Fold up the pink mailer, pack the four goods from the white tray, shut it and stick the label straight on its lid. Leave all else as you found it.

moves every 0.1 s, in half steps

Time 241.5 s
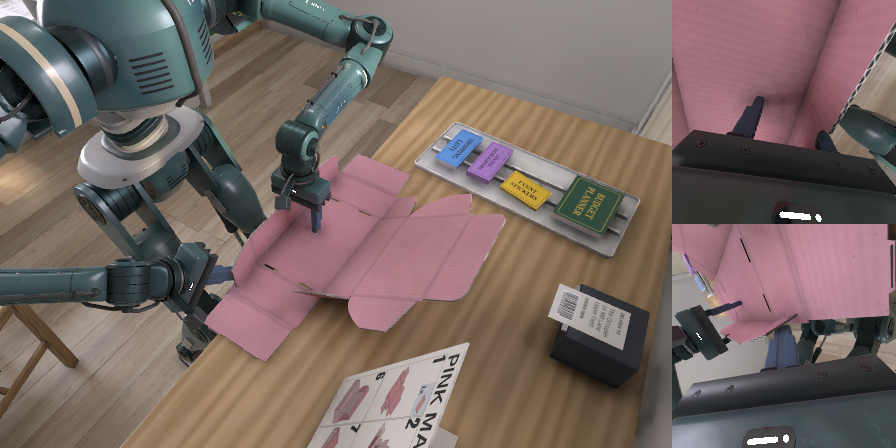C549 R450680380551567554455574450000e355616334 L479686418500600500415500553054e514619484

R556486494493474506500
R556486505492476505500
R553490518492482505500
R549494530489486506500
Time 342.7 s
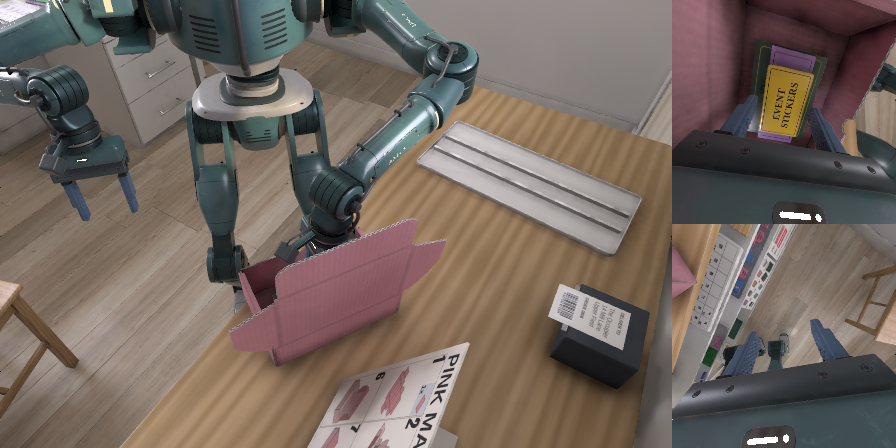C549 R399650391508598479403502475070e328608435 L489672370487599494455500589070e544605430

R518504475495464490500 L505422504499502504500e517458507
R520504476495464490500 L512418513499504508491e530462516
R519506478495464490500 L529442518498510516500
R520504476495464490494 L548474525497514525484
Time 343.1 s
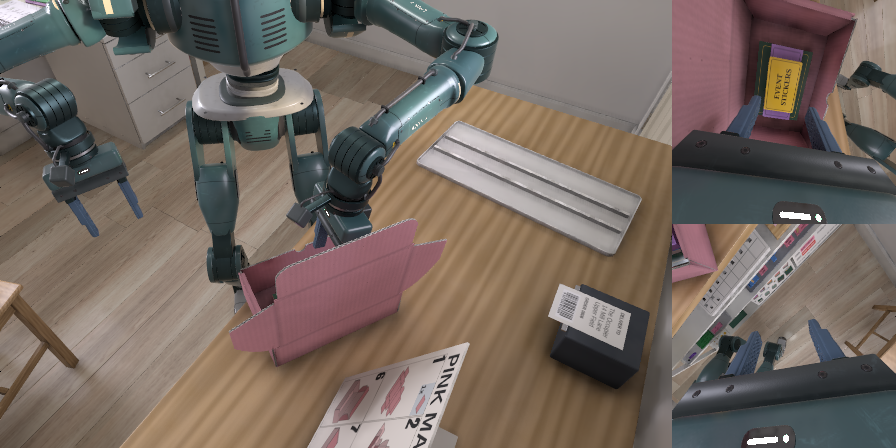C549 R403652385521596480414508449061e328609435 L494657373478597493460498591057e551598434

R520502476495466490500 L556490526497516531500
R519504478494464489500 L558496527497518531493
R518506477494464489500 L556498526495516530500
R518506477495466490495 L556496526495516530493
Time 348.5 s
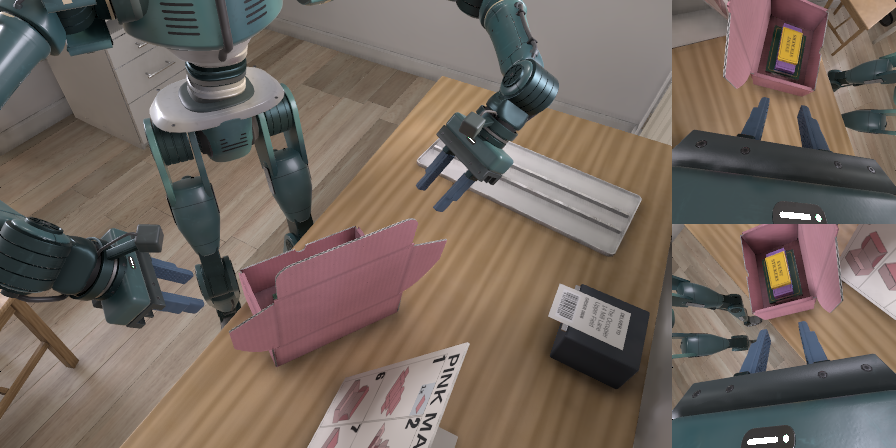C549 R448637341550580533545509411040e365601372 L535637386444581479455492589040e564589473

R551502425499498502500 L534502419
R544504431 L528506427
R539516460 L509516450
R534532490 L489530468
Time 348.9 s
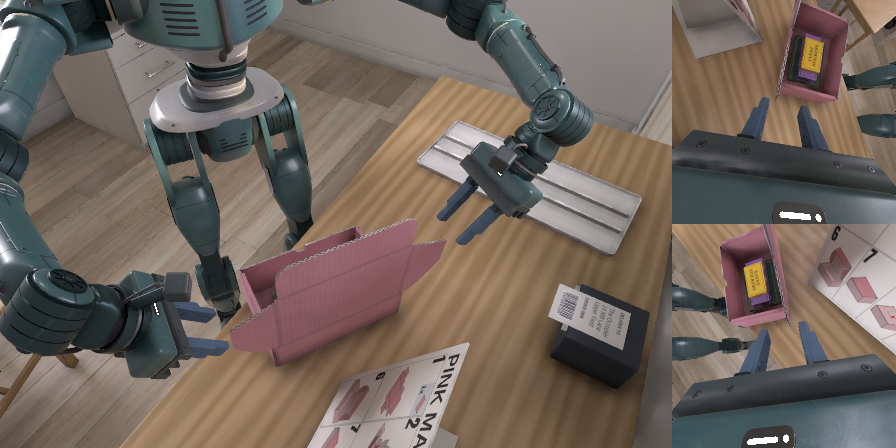C549 R458639328549580534546509412040e385598368 L540639371444580480455491589040e556590456

R528540506 L478540481
R523538511 L477538489e492510493
R514522508 L485522494
R505506504
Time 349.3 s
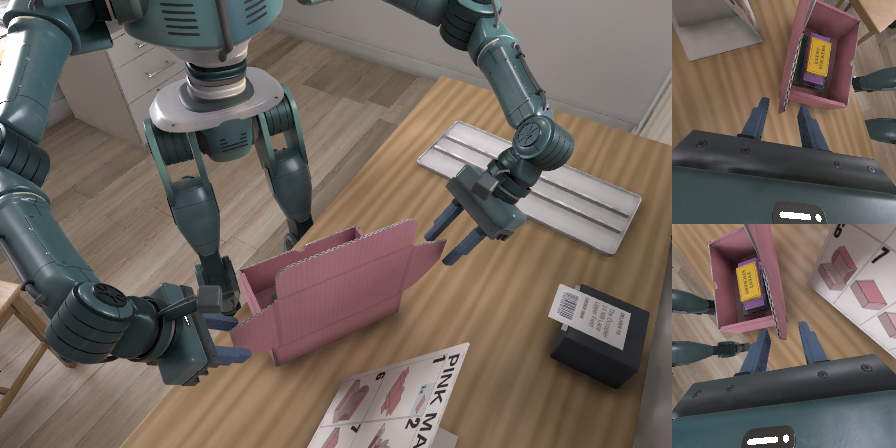C549 R463647329549581533546509412040e389601369 L535646368444580480455491589040e554593453

hold
R500500500
R501500498500500500487 L502500501500500500487
R500500500
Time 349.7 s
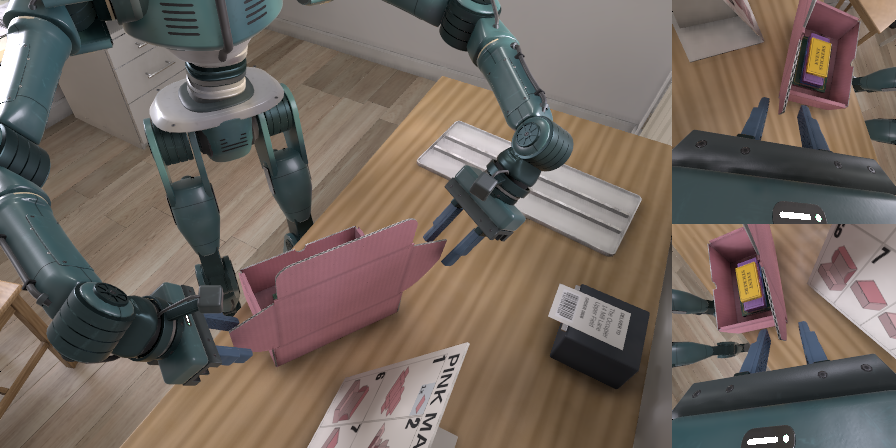C549 R463647329549581533546509412037e389601369 L535646368444581480455491589037e554593453

R500500500500502500476 L503498499500500500477
L503498499
R500500500500500500481 L503498499500500500481
L503498499
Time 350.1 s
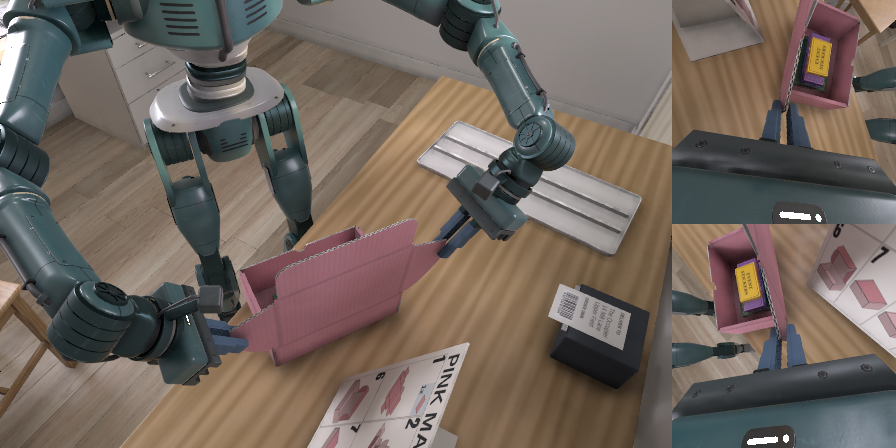C549 R463647329549581533545509411005e389602369 L536646368444581480455491589005e554593453

R499500502500504500500 L502498501501496498500
R497500507500518500500 L498496506501482498500
R496498516499530502500e437508508 L493496512501470498500
R496498520499536502500 L490496515501464498500
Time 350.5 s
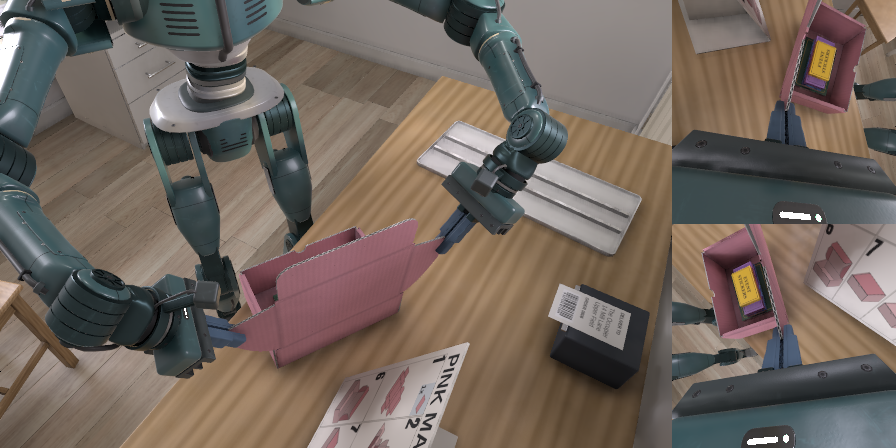C549 R463647331552581526534509406002e381603370 L535646369448581473444491582002e557592459

R496498522499538502500 L488496515501462496500
R496498520499538502500 L487496512501462498500
R498498521499536502500 L487496512503462499500
R501498520501536503500 L486496509503462499500
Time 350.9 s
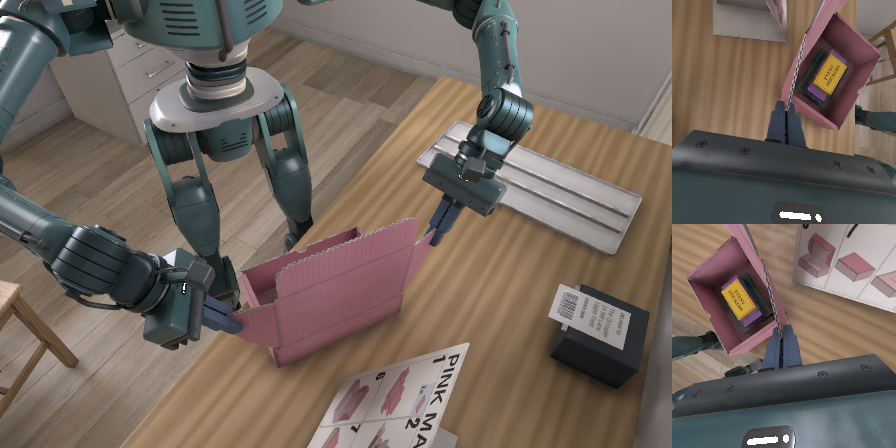C549 R462646335556582509505507400002e369604372 L533645372460583460422493563002e562590469

R502498518501536503500 L484498509503462499500e510476519
R503498520500536504500 L484498509503464499500e508476514
R503498520499538504500 L484496509503464499500e505486510
R503500519499538502500 L482496508501462498500
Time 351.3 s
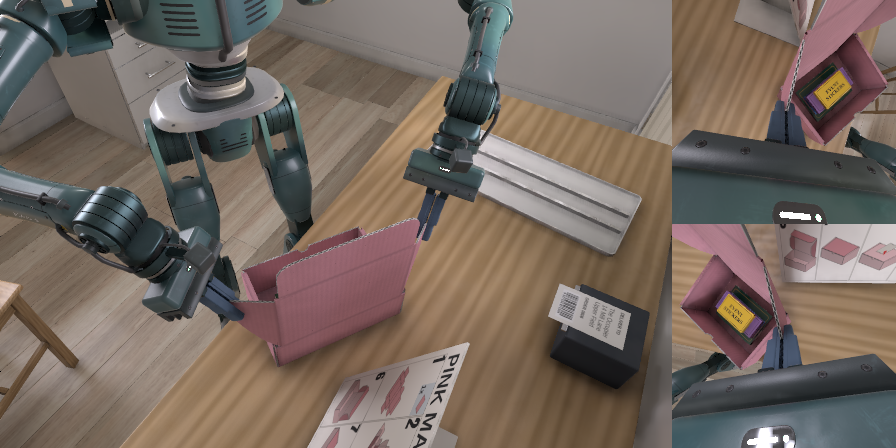C549 R463645339554584492476506403002e364603373 L529645374475584452408494538002e564586472

R505500519499536502500 L481498505501462498500
R506500517499536502500 L481498503501464498500
R508500518497536501500 L481500503499464497500
R508502518497536501500 L481500505499462497500
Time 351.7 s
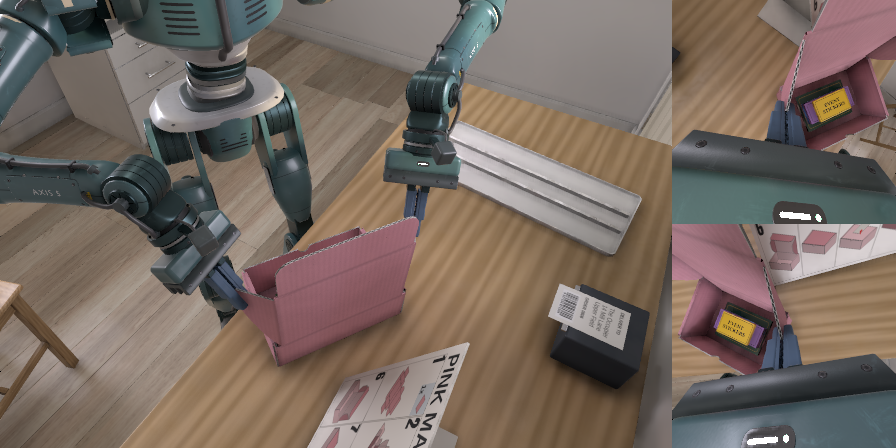C549 R464645343548584475449503414002e364604374 L525644375492584447401497510002e564585471

R507502520497536501500 L481500505499462497500
R508502518496536499500 L480500503497464497500
R509504516493536497500 L480502503493464497500
R511504517493536497500e533514498 L480502503493464497500e485510466
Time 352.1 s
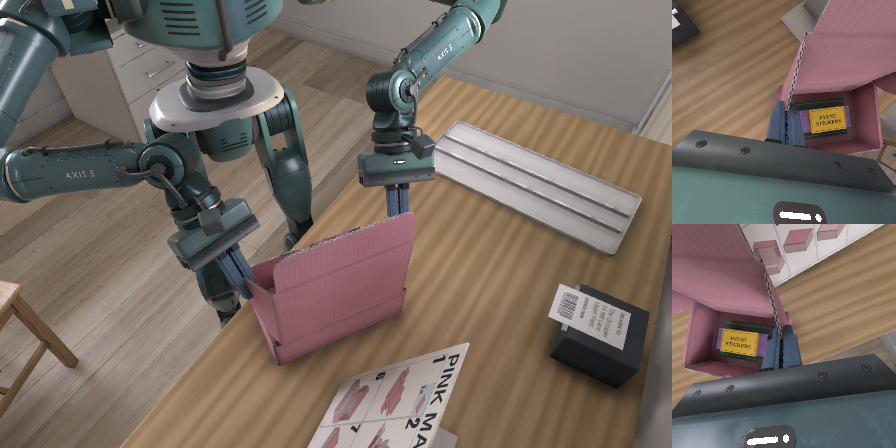C549 R466646347540582459427501431002e369608373 L521645376510582444402499482002e561588466

R511504517493536497500 L480502501493462497500
R508506518491534495500 L481504503489464496500
R507510520488534491500 L481508505485468494500
R505512521485532488500 L479510509481470495500
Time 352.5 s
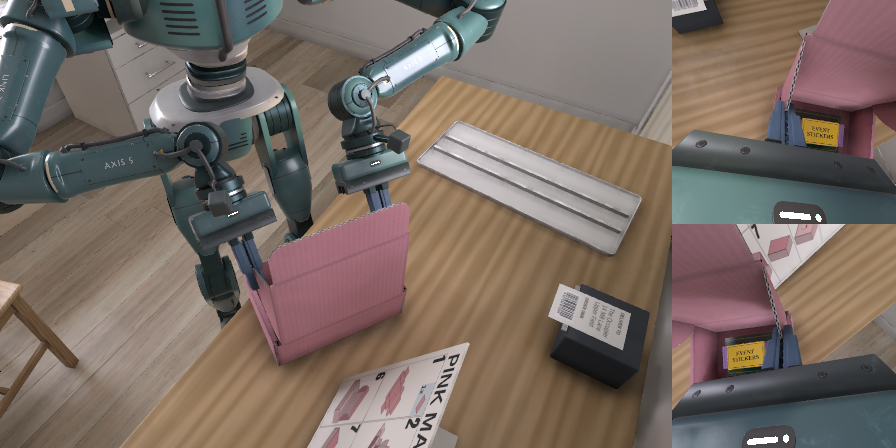C549 R468647351530576443411500454002e377613374 L516646377528577442410500456002e557592458

R502516522480526486500 L480514512477472493500
R496522522476516484500 L485518516472484489500e481532484
R490526520472506485500 L490522520470494484500
R488528519468502483500e478526519 L492524520468498483500
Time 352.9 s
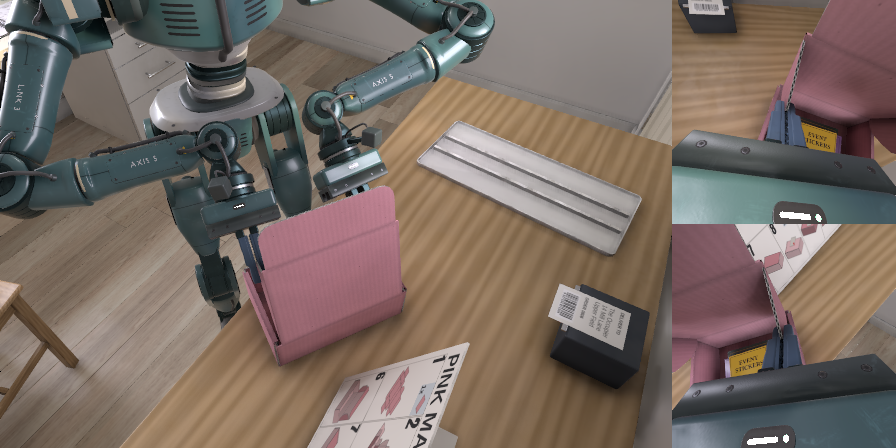C549 R468651356530560426407503465002e379621378 L513650380542561432416497445002e553600455

R486528518468500483500 L492526520468500483500
R487530516467498485500 L493528519469502481500
R489532513465498484500 L496530516469502481500
R489534511465498484500 L497530514468502479500e479540498
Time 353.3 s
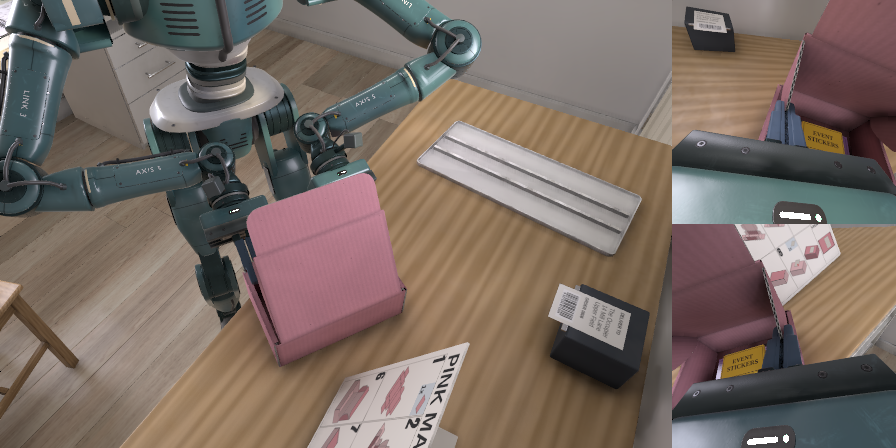C549 R465657360537535414408505462002e374627383 L511656384547536419415495448002e550610456

R489532511469498486500 L497530514471502480500
R493520506482498491500 L497518507483500489500
hold
L502498501
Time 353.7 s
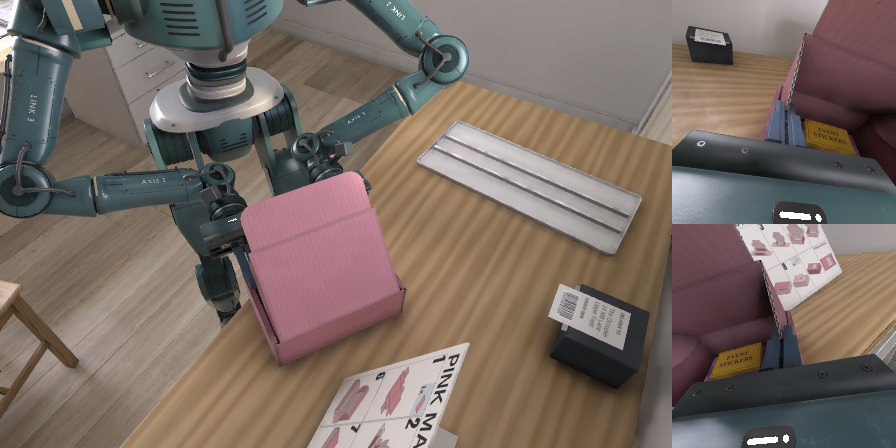C549 R464661361540519411409505460002e374630387 L510660386548520415413495450002e547615456

hold
R498500499500500500514
R497500503
R496498511499500497514
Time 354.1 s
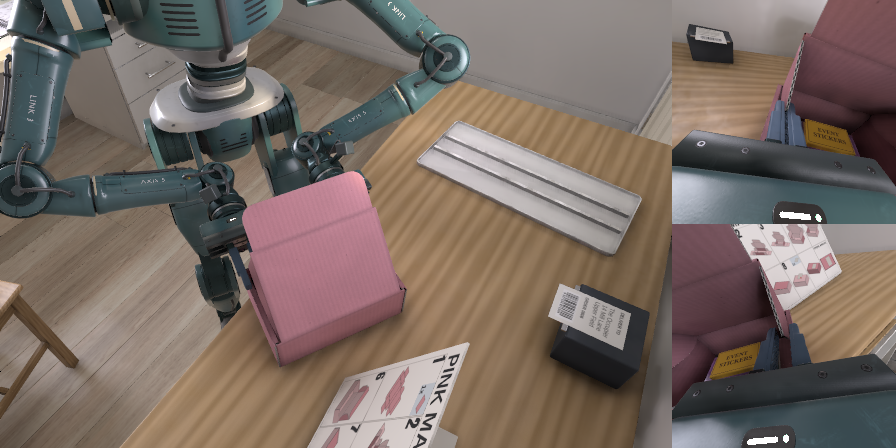C549 R464661362541519411409505460021e373630387 L510660386548521415414495450002e547615456

R479490543500500500500e490502505
R462480569500496504500e477500508
R460476553503488514500e460484497
R463474522504480523500
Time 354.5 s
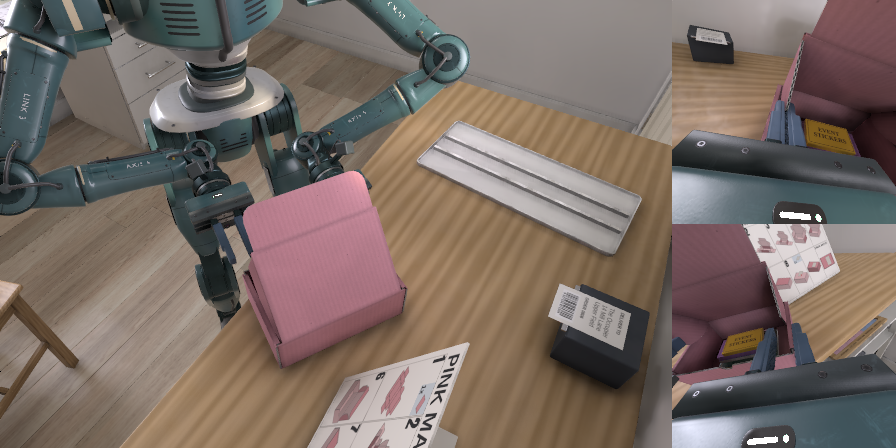C549 R456657373545524414411499454022e368629387 L510660386548521415414495450002e547615456

R467472502504478527500 L499500497497500497500
R469474497506476528500
R472474494506476528500
R477472489506476528500
